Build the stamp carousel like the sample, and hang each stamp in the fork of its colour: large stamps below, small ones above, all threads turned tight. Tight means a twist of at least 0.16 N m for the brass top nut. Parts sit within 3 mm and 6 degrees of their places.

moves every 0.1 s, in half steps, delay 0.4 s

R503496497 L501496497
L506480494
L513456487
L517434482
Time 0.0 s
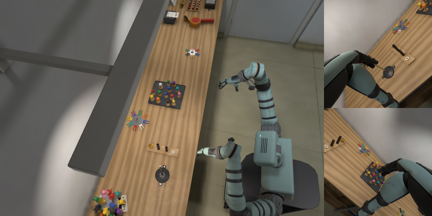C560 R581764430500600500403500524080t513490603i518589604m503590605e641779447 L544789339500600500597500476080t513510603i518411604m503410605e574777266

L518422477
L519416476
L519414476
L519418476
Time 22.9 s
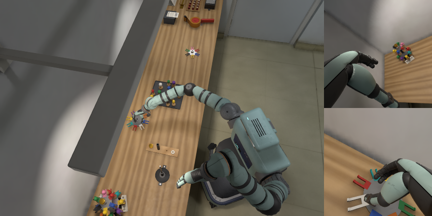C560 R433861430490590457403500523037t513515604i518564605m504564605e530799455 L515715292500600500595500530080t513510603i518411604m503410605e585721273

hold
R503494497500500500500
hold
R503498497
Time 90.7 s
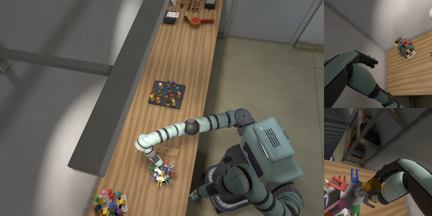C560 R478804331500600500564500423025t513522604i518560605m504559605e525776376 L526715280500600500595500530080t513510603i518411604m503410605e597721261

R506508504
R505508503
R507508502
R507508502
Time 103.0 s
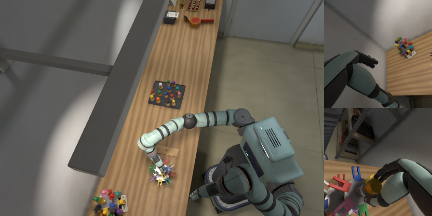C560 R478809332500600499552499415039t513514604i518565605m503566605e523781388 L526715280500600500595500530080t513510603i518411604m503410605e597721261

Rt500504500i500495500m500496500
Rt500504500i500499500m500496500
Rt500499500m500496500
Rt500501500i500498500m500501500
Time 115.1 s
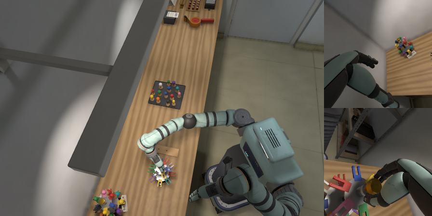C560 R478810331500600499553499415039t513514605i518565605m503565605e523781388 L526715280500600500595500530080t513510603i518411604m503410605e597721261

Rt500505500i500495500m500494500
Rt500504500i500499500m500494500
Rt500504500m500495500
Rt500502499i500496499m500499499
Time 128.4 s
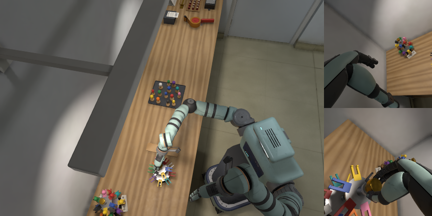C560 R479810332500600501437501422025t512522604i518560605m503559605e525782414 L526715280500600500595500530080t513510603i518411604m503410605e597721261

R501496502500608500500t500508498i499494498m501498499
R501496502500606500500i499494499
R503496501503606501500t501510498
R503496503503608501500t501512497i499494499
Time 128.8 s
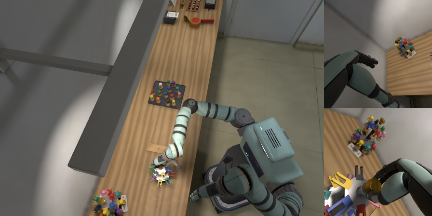C560 R478810331501600500400501492025t513521604i518559605m503557605e525771407 L526715280500600500595500530080t513510603i518411604m503410605e597721261

R503498503501600502500t503514497i500493498e529478387
R501496502501560502500
R501494502501520502500
Ri499492498m500498499
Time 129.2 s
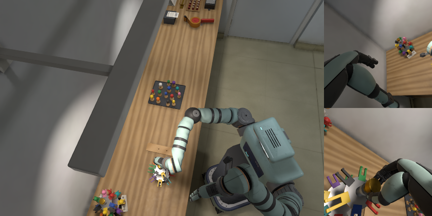C560 R478810332501600500433501575025t511520604i518558605m504557604e528760381 L526715280500600500595500530080t513510603i518411604m503410605e597721261

R499496504t505513497
hold
R503498501500500500500
Rt506514497m500499500
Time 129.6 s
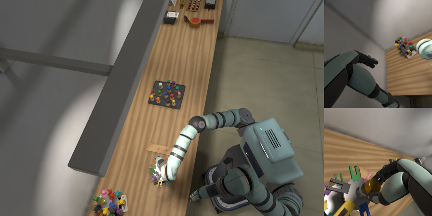C560 R479810331500600501456500590024t510521604i518559605m504557605e531758372 L526715280500600500595500530080t513510603i518411604m503410605e597721261

hold
hold
R501498502498496501500t504512497i500494499
R499498503498494501500t502505499i500497500
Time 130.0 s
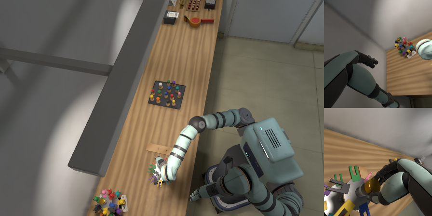C560 R479810331500600501457499590024t511520604i518558605m504557604e531758371 L527715280500600500595500530080t513510603i518411604m503410605e597721261

R499498503497494499500t500499500i500500499m500501500
R499498503499486498500t500499500i500501500
R501500502500450500500t500499500i500502500m500502500
R503500503500414500500t500499500i500503500m500503500
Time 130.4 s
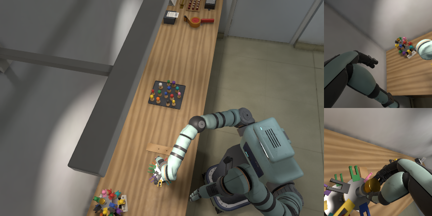C560 R479810331500600501455499589025t511520604i518559605m504557604e531758372 L527715280500600500595500530080t513510603i518411604m503410605e597721261

R503498503497398499500t500496500i500505500m500505500
R503496503497394499500t501494499m500505500
R503496503497392499500t501496500m500504501
R503496501498392501500t501499500m500503501
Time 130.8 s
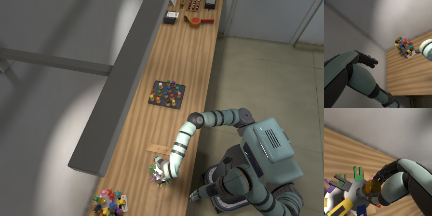C560 R478810331500600501433499574029t511518605i518560605m504558604e530757377 L526715280500600500595500530080t513510603i518411604m503410605e597721261

R502496499498392501500
R502496499498392501500
R503496501498392501500t501500500
R503496501498392501500
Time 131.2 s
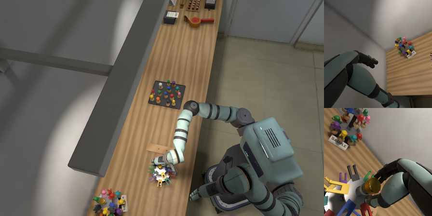C560 R478810332501600501400501494039t512513604i518565605m504564605e526767404 L526715280500600500595500530080t513510603i518411604m503410605e597721261

R500496500497394499500
R500496500497394499500
R502498499498394501500
R504498499498394501500
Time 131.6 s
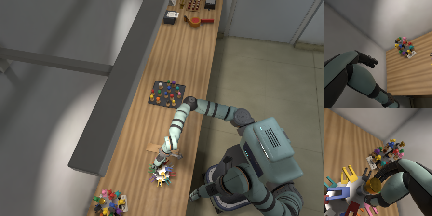C560 R478810332500600501428501430039t512513604i518565605m504565605e526775413 L526715280500600500595500530080t513510603i518411604m503410605e597721261

R504496499498394501500
R506494498498400501500
R506496498501438502500e503488402
R506498498503478501500
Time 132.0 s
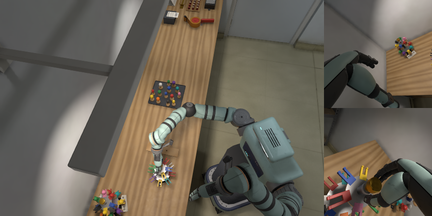C560 R478810332500600501500501400039t513513604i518565605m504565605e524784408 L526715280500600500595500530080t513510603i518411604m503410605e597721261

hold
R505496503
Rt500503500i500498500m500497500
Rt500505500i500496500m500495500
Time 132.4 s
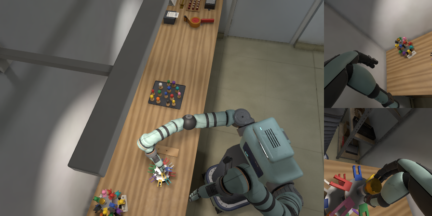C560 R478810331501600499555499417039t513513604i518565605m504565605e523783387 L526715280500600500595500530080t513510603i518411604m503410605e597721261

Rt500505500i500496500m500495500
Rt500504500i500496500m500495500
Rt500504500i500496500m500495500
Rt500504500i500498500m500499500
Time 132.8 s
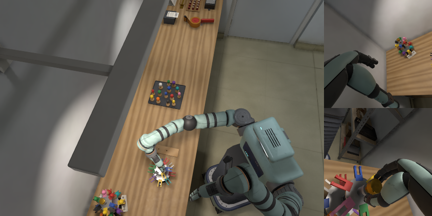C560 R478810332501600500556500417036t513515604i518564605m504564605e523783386 L526715280500600500595500530080t513510603i518411604m503410605e597721261

Rt500501500i500501500
Rt500507498i500495499m500496498
Rt501515495i500489497m500492497
Rt502521493i499484496m500490497
R504496501500508500500
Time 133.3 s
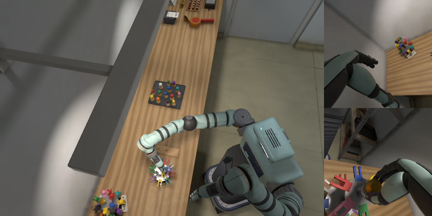C560 R478810332500600500556500417028t513520605i518561605m504560606e523783385 L526715280500600500595500530080t513510603i518411604m503410605e597721261

R504496501500546500500e496532556
R503496503501588502500
R501496504501606502500t502521493
R501496504500608500500
R501496504498608501500
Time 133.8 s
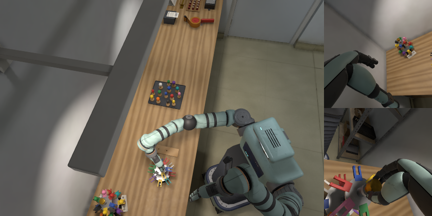C560 R478810331501600501549500413024t513521604i518558605m503558605e523783387 L526715280500600500595500530080t513510603i518411604m503410605e597721261

R501498504498610501500
R501498504500610500500
R501496504500610500500
R501496504501610502500e493462462
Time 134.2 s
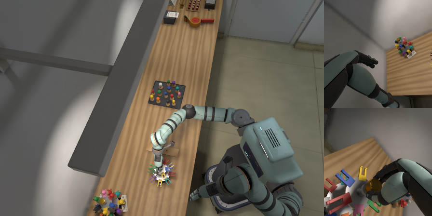C560 R478810331500600501474501404024t513522604i518559605m503558605e524788408 L527715280500600500595500530080t513510603i518411604m503410605e597721261

R501496504501610502500
R501496504503608501500
R501496504502606499500
R501496504501598502500t499520493e507444409
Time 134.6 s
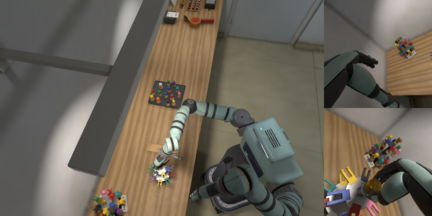C560 R478810331501600500411501454024t514522604i518559605m503558605e525780412 L526715280500600500595500530080t513510603i518411604m503410605e597721261

R501496504501586502500
R501496504501574502500
R502496506500564500500
R504496505500552500500
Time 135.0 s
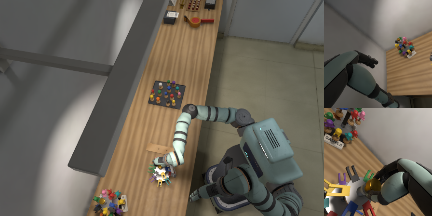C560 R478810331501600500409501540024t514521604i518559605m503557605e525767393 L526715280500600500595500530080t513510603i518411604m503410605e597721261

R504496505500542500500e517482446 Le494504502
R504496505500532500500t505522494
R503494503500524500500
Rt508522493m500495498
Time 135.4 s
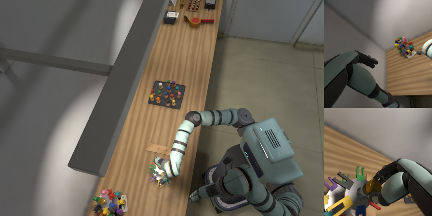C560 R478810331500600500438500579024t510521604i518557605m503557605e528761379 L526715280500600500595500530080t513510603i518411604m503410605e597721261

R501496504498504501500
hold
R501496504500500500500
hold
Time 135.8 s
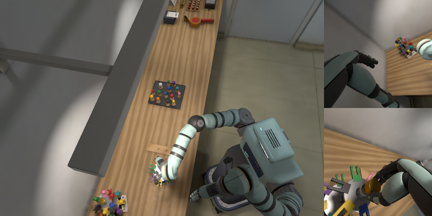C560 R478810331500600501454500589023t508521604i518557605m503556605e531759373 L526715280500600500595500530080t513510603i518411604m503410605e597721261

Rt508523493
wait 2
Rt505512497i499493498m500498499
Rt499500500i500499500m500500501
Rt500499500i500501500m500501500
Rt500499500i500502500m500502500
R503498501t501499500i500503500m500503500
Rt501499500i500503500m500503500
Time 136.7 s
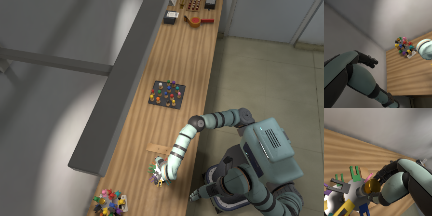C560 R478810331500600500454500589024t509520604i518558605m503556605e531758373 L526715280500600500595500530080t513510603i518411604m503410605e597721261

Rt502494500i500507500m500507500
Rt503494500i500505500m500507500
Rt503497500
hold
hold
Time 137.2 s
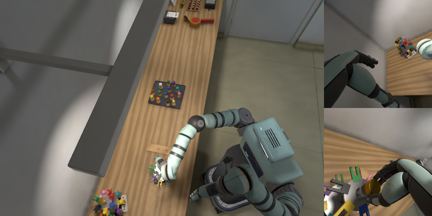C560 R478810332500600500454500589031t509517604i518561605m503559605e531759373 L526715280500600500595500530080t513510603i518411604m503410605e597721261

hold
R503498501500460500500t501501500m501500500
R503498501500418500500
R503496503498406501500
R503496503497406499500
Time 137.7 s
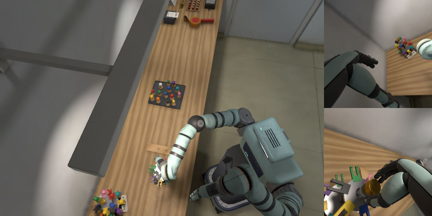C560 R478810332500600500454500589040t512513604i518566605m503565605e531759373 L526715280500600500595500530080t513510603i518411604m503410605e597721261

R503496503499404498500
R501496502500410500500e494536576
R500496500499444503500
hold
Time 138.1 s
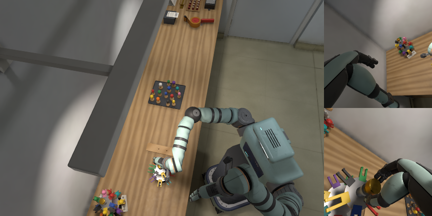C560 R478810331500600500413500549039t513513604i518566605m504565605e527760387 L526715280500600500595500530080t513510603i518411604m503410605e597721261

R504500499499498498500
hold
hold
hold
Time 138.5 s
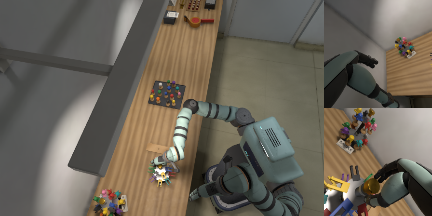C560 R478810332499600500400499499039t513513604i518566605m504565605e526767403 L526715281500600500595500530080t513510603i518411604m503410605e597721261

hold
Rt500505500i500495500m500495500
hold
R502498499i500495500m500495500
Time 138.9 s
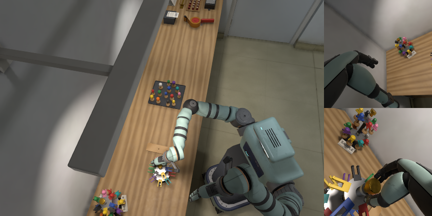C560 R478810332500600500400500499039t513513604i518566605m504565605e526767404 L526715280500600500595500530080t513510603i518411604m503410605e597721261

Rt500504500i500495500m500495500
Ri500495500m500495500
R504496499500502500500t500501500i500501500m500495500
Rt500499500i500501500m500495500
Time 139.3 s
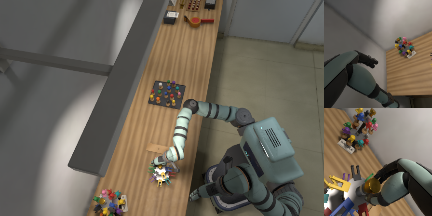C560 R478810332500600500400500499031t513517604i518561605m504561605e526767404 L526715280500600500595500530080t513510603i518411604m503410605e597721261

R504496499500502500500t500505499i500495499m500499499
Rt501513497i500490498m500497498
Rt501517496i499488497m500495498
hold
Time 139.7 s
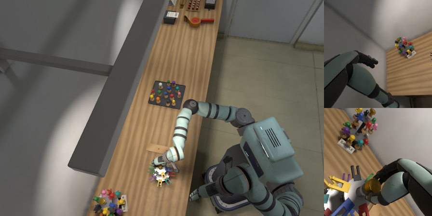C560 R478810332500600500400500500028t513518605i518560606m504557606e526767403 L526715280500600500595500530080t513510603i518411604m503410605e597721261

R503496501i499488497m500494498
Rt502516496
R503498501501502502500
R503496501501510502500i500488497
R503496501500522500500t502517495
R504498499500546500500
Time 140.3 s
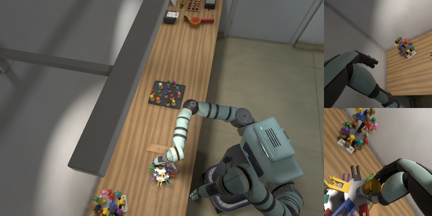C560 R478810331500600500400500501024t512520604i518558605m503556605e526767403 L526715280500600500595500530080t513510603i518411604m503410605e597721261

R504498499500568500500t503520494i499486496m500494498
R502496499500572500500t505522493i498485495m500493497
R502496499500564500500t508521494i498484495
R502496499501552502500m501494498
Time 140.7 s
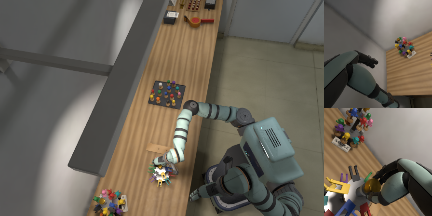C560 R478810332500600500401500514024t511520604i519558605m503556605e526766401 L526715280500600500595500530080t513510603i518411604m503410605e597721261

R501496497501544502500t512521493m501496499
R501496497500534500500
R501496496500524500500t515521493
R501496496500512500500
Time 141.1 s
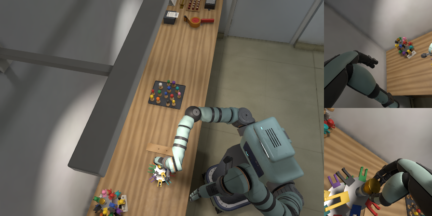C560 R478810332500600500422500563021t506522603i519557605m503553604e528759385 L526715280500600500595500530080t513510603i518411604m503410605e597721261

hold
Rt516520493
Rt517521493
hold
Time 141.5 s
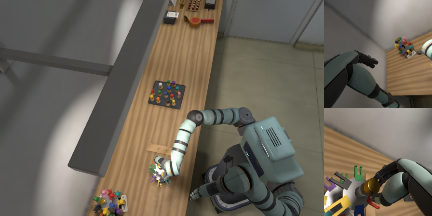C560 R479810332500600500434500576019t505523603i518556605m504553604e529758380 L527715281500600499595500530080t513510603i518411604m503410605e597721261

Rt518521493i498485495
hold
hold
R501498497500500500500
hold
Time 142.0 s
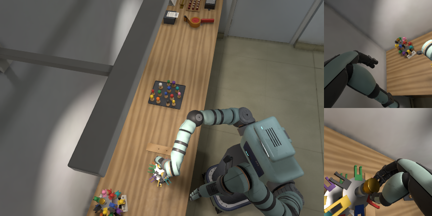C560 R479810332500600500435500576019t506523603i518556605m504553604e529758380 L527715281500600500595500530080t513510603i518411604m503410605e597721261

Rm499499500
hold
hold
Rt511515496i500489497m500499499
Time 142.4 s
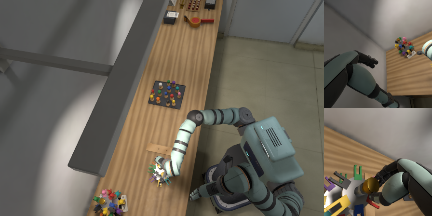C560 R479810333499600500434499575018t508523604i517557605m504551603e529758380 L527715281500600500595500530080t513510603i518411604m503410605e597721261

Rt504504499i500497499
Rt500499500i500501500m500501500
Rt501499500i500501500m500502501
Rt502498500i500502500m500503501
Rt502499500i500502500m500503500
Rt503495500i500506500m501508500
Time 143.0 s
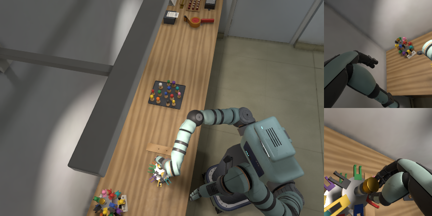C560 R479810332500600500434499576019t507522603i517557605m503551603e529758380 L527715281500600500595500530080t513510603i518411604m503410605e597721261

Rt505492500i501508500m501512500
Rt505493501i501505500m501510501
Rt503497501i501501500m500505501
hold
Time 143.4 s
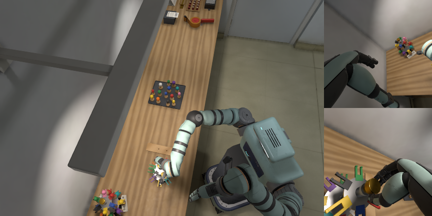C560 R478811332500600500435499576026t507519604i517560605m503556604e529758380 L526715280500600500595500530080t513510603i518411604m503410605e597721261

Rt500501500
hold
hold
R500496500500488500500
R499496498500476500500
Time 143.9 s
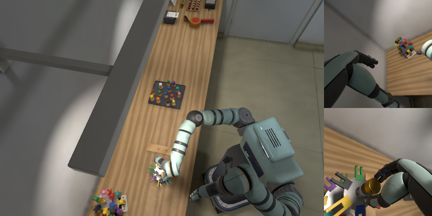C560 R479811332500600500435500576041t512513604i518566605m503566605e529758380 L526715280500600500595500530080t513510603i518411604m503410605e597721261

R499496498500470500500
R502496499498468501500
R502496499500468500500
R500496500500470500500
R500498500500470500500
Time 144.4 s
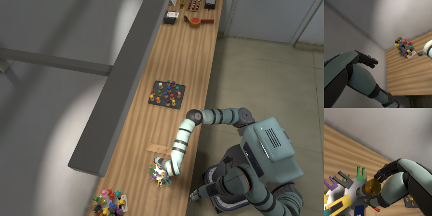C560 R478810331500600500426500567040t512513604i518565605m503566605e529758382 L526715280500600500595500530080t513510603i518411604m503410605e597721261

R502498499499470498500
R502496499499470498500
R502498499498472501500
R503496501498482501500
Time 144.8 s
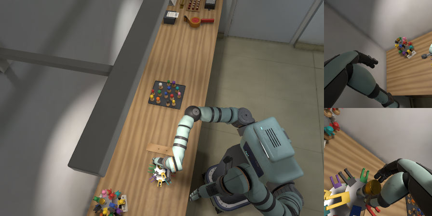C560 R478810331500600500412500548040t512513604i518565605m503566605e527760389 L526715280500600500595500530080t513510603i518411604m503410605e597721261

hold
hold
hold
hold
